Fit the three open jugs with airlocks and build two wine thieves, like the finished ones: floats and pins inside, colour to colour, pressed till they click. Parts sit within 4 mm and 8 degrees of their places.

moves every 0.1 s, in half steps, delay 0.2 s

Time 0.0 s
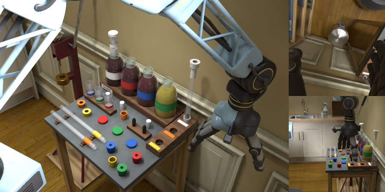C540 R557671386499600499413500549152t500408676i530590678m500590678r470590678e475529350

hold
Ri500503499r500503499
Ri500513494r500513494
Ri500520490r500520490
Ri500527483r500527483
Ri500521485r500521485
Ri500513490r500513490
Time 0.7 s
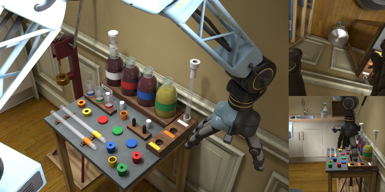C540 R557671387499600499413500549152t500407676i530611668m500590678r470611668e475529350

Ri500507494r500507494
hold
Ri500501499r500501499
R499498501t500504500m500497500
R499494501t500507500m500493500
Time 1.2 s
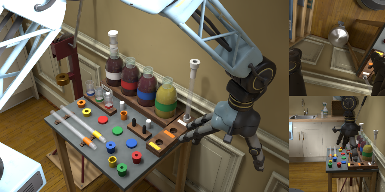C540 R557671387499600499413500548152t500407676i530625657m500590678r470625657e475529350

R493494504t500510500m500490500
R487498507t500510499m500490499
R478504514t500509499m500490499
R471506519t500508500m500490500
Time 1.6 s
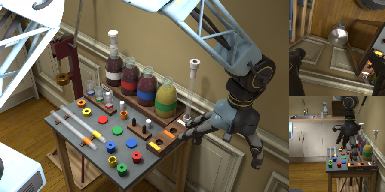C540 R555670387499600499413500549137t500418676i530625657m500579678r470625657e474528350

R463510523500498500500t500507500m500490500
R459512527t500506500m500490500
R454516530500498500500t500507500m500489500
R449518534t500507500m500489500
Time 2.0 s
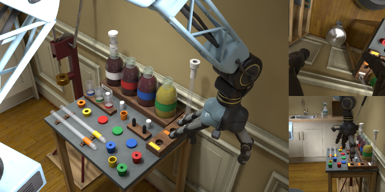C540 R548672392500600499412500548116t500427676i530625657m500566678r470625657e472526353

R448518533500498500500t500508499m500489500
R449518534500496500500t500509500m500489500
R449518534t500509500m500489500
R449520534501496501500t500509500m500489500
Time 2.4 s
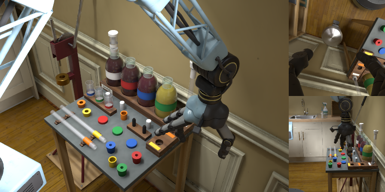C540 R538676399500600499411500546094t500435676i530625657m500553678r470625657e469524357

R449520534t500509500m500489500
R449520532t500509500m500488500
R449520532500498500500t500509500m500488500
R449520532500496500500t500510500m500488500
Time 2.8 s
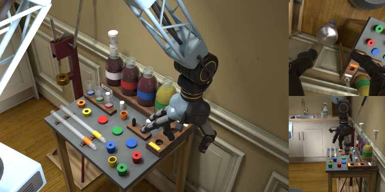C540 R528680406500600500411500545070t500445676i530625657m500539678r470625657e467523361

R449522534500496500500t500511500m500489500
R449520534500496500500t500511500m500495500
R449522534t500512500m500495500
R451520533501496501500t500512500
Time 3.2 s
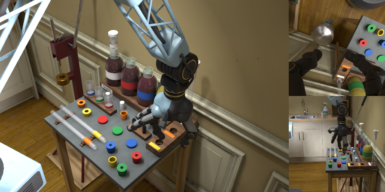C540 R517685413500600499409500542046t500457676i530625657m500526678r470625657e465523367

R451522533501496501500t500512500m500497500
R451522530500496500500m500499500
R449524532500496500500t500509497i500497503m500485495r500497503
R451522533t500502500i500499500m500499500r500499500
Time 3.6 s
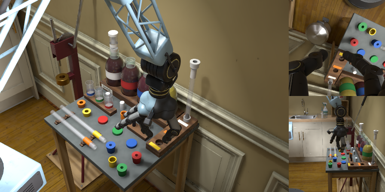C540 R507689420500600500408500540030t500470676i530625657m500523678r470625657e464523373

R451522533501496501500t500503500m500503501
R451524533t500508498i500499500m500492497r500499500
R451524533500496500500t500502500i500503497m500503501r500503497
R449524532i500503497r500503497
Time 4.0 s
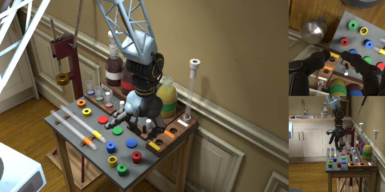C540 R497694427500600500407500538019t500475675i530619662m500518677r470619662e463524380

R451524533500498500500i500503497r500503497
R451526533500496500500
R452528532i500503497r500503497
R451528530500498500500i500505496r500505496
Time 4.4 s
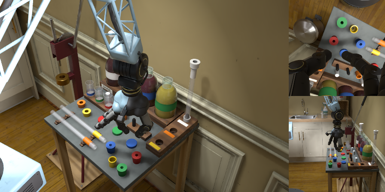C540 R487699434500600500407500536023t500476675i530617664m500522678r470617664e462526389

R452528532501498501500
R454530530501496501500
R456532530i500505495r500505495
R458532529500498500500i500504496r500504496
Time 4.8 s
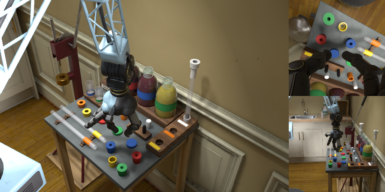C540 R477706440500600500406500534023t500476675i530621661m500522678r470621661e460529399

R465530524i500504496r500504496
R471530519i500503497r500503497
R479530513501498499500
R485528510
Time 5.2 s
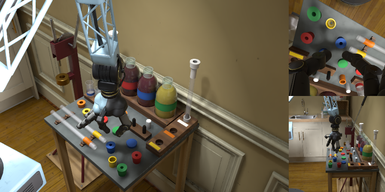C540 R469712445500600500406500533023t500476675i530620661m500522678r470620661e457533409

R490522504i500503497r500503497
R496516501i500503497r500503497
R499510501i500503497r500503497
R499506501i500507494r500503497
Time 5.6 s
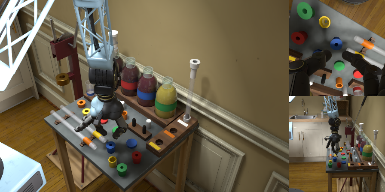C540 R467717446500600500405500532023t500476675i530618663m500522678r470618663e456537415

hold
Ri500508493
Ri500503497
R500500497r500506495
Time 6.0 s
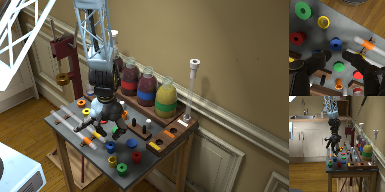C540 R467718447500600500405500532023t500476675i530624658m500522678r470616665e456537416

R499502496
R497508494
R496512496r500505496
R497516497r500505496
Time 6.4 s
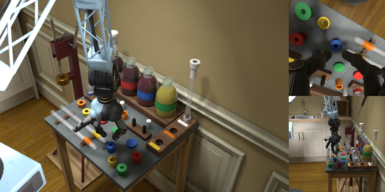C540 R467719446500600500405500532023t500476675i530625657m500522678r470618663e456537416

R500520500r500505496
R501522499r500504496
R500520500
R500514500r500503497
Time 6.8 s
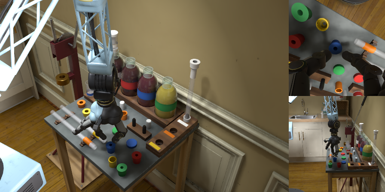C540 R466723446500600500405500532023t500476675i530625657m500522678r470623659e457540420

R500510500
R500506500r500505496
hold
Rr500502498
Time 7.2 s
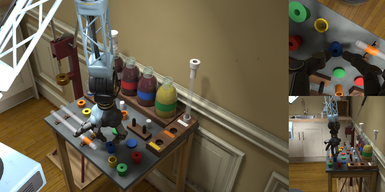C540 R466725446500600500405500532023t500476675i530625657m500522678r470623659e457542422

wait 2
R500502500
R500508500
R500512500
R500512500499500501500
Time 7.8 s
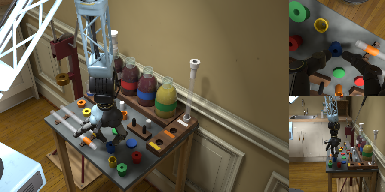C540 R466725446500600500405500532023t500476675i530625657m500522678r470625657e457543423

R500510500
R500512500
R500512500
R500498500t500499501
